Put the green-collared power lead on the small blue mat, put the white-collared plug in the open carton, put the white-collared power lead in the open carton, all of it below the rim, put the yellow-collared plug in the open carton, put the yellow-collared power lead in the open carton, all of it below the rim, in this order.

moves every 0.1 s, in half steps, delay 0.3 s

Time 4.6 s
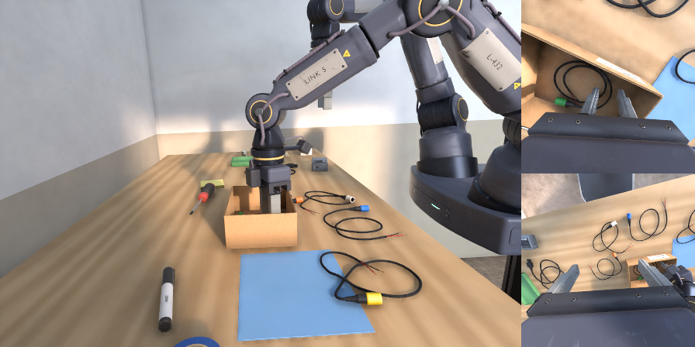C514 R543508454500600500491500400110e610440493 L504566403500600500535500406034e568465382

L503506501
hold
hold
L502502499500500500466
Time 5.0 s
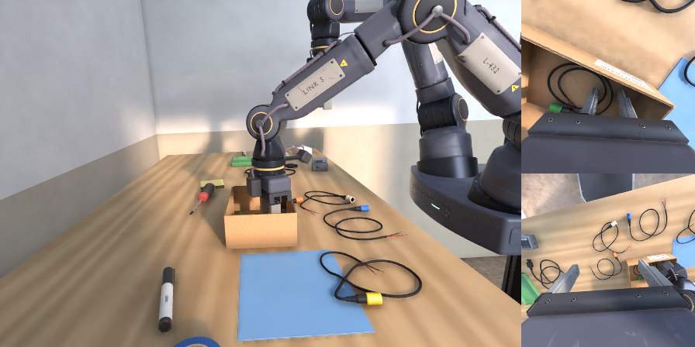C514 R543508455500600500491500400110e610440493 L503570403500600500535500406034e566468383

hold
hold
hold
hold
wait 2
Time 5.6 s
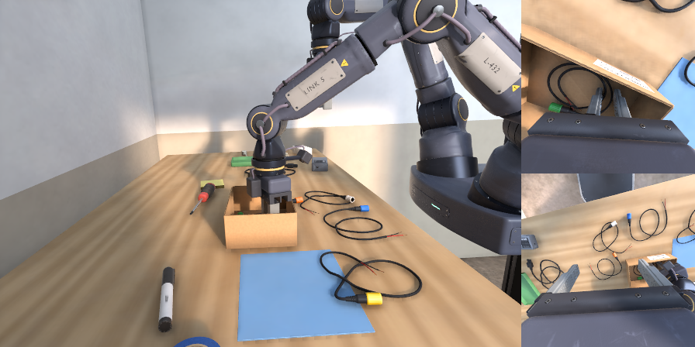C514 R543508454500600500491500400110e610440493 L503570403500600500535500406008e566468382

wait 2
L499486512
L496466520
L491446528
L490432531
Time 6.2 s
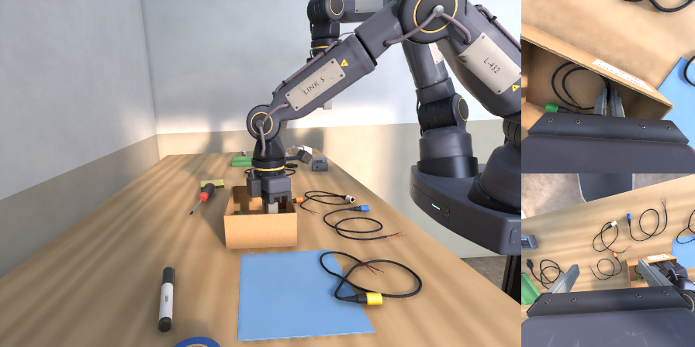C514 R543508454500600500491500400110e610440493 L503570403500600500535500406006e566467383

L487418535
L487406535
L491400528
L496392520500498500500
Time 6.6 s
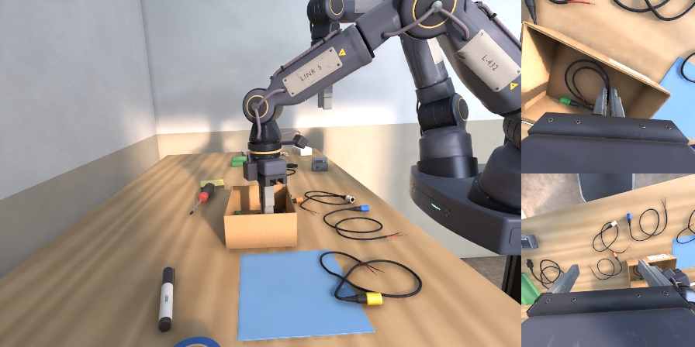C514 R543508455500600500491500400110e610440493 L501558409500600500535500406006e568464386

L500392509500492500500
L500394500500484500500
L502412481500474500500
L504426465500466500500
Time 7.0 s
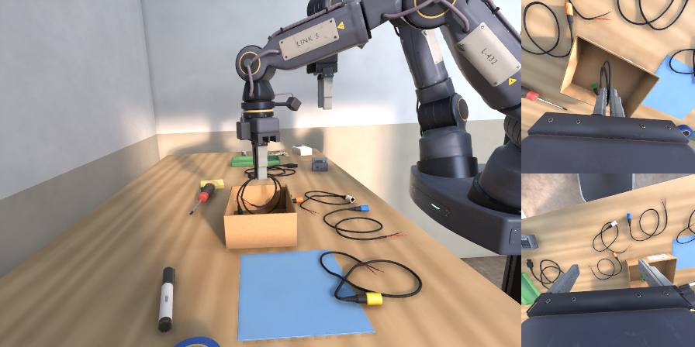C514 R543508455500600500491500400110e610440493 L499536414500600500536500407006e572459389

L506450446500462500500
L506470431499462498500
L506486427500462500500
L506494427500462500500
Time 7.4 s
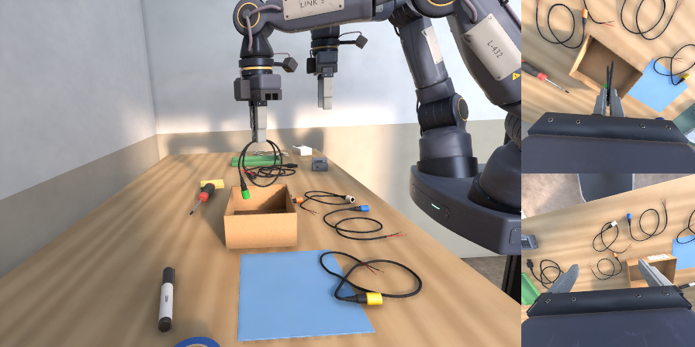C514 R543508455500600500491500400110e610440493 L499519409500600500554500416006e576456387

L507496429500462500500
L506498427500462500500
L506498431500462500500e504502471
L505498429498462501500e503502472
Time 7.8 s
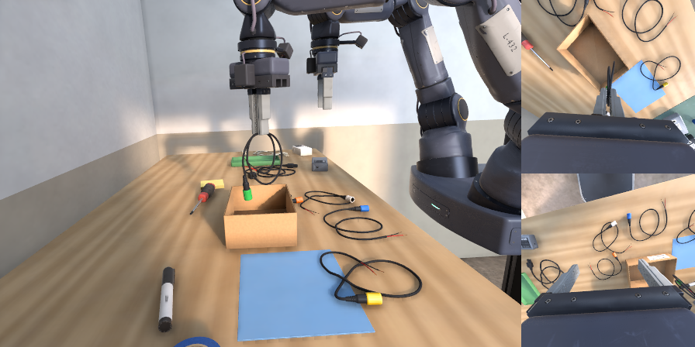C514 R543508454500600500491500400110e610440493 L500516396500600500573500432006e578455383

L505500429498464501500
L506502427500462500500
L507512429500462500500
L506526431500464500500
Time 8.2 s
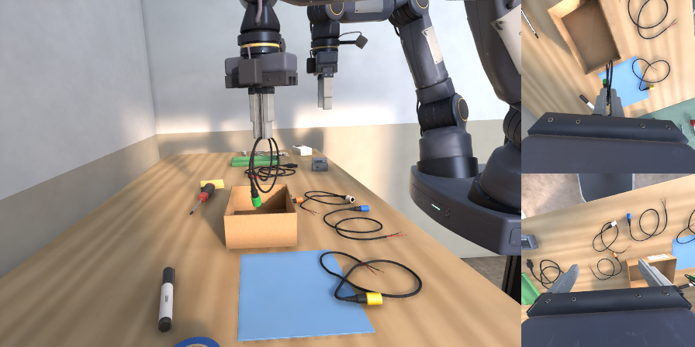C514 R543508454500600500491500400110e610440493 L501516379500600500591500458006e580454376

L506540446500468500500
L505546467498472501500
L503542483498480501500
L504534494500486500500
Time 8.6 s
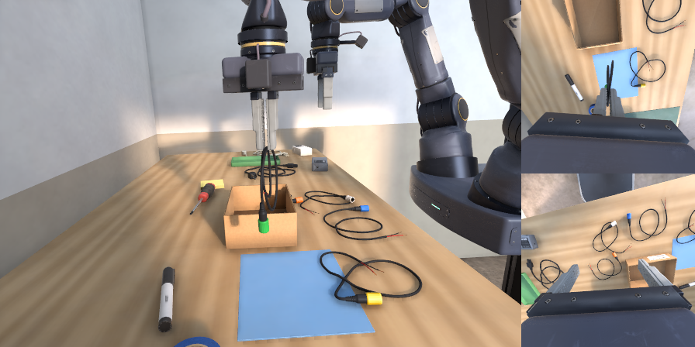C514 R543508454500600500491500400110e610440493 L502520363500600501599500484006e580455371

L502516499500492500500
hold
hold
hold
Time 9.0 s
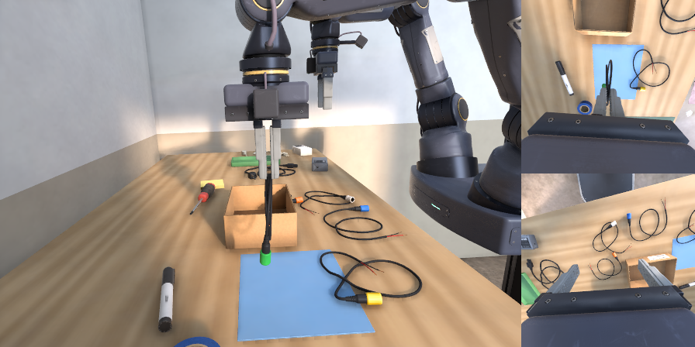C514 R543508454500600500491500400110e610440493 L502529360500600500600500497006e579456371

L503498501
hold
L503510501
L503528501
